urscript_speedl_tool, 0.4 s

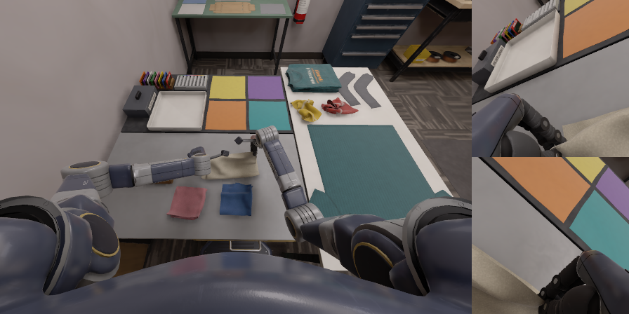R 93 697 424, 1 98 -20, -7 20 98, 0, tips 15 42 126, 26 49 125, 5 49 126, -10 43 56, -22 41 51. L -158 706 379, -2 100 5, 41 6 -91, 0, tips 16 -38 125, 26 -49 125, 8 -49 126, -10 -43 56, -22 -42 51. Base. Head 0 60. Camera 1531, 0 87 50, 100 0 0

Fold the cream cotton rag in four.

speedl(in_tool([0.003, 0.033, 0.007, 0.09, 0.00, 0.00]), a=5) # right
rq_move(255) # right
set_thumb([0.000, 0.000, 0.000]) # right
set_index([0.000, 0.000, 0.000]) # right
set_middle([0.000, 0.000, 0.000]) # right
set_ring([0.000, 0.000, 0.000]) # right
set_little([0.000, 0.000, 0.000]) # right
speedl(in_tool([0.005, -0.024, -0.001, 0.00, 0.00, 0.00]), a=5) # left
rq_move(255) # left
set_thumb([0.000, 0.000, 0.000]) # left
set_index([0.000, 0.000, 0.000]) # left
set_middle([0.000, 0.000, 0.000]) # left
set_ring([0.000, 0.000, 0.000]) # left
set_little([0.000, 0.000, 0.000]) # left
set_base([0.000, 0.000, 0.000])
set_head([0.00, 0.00])
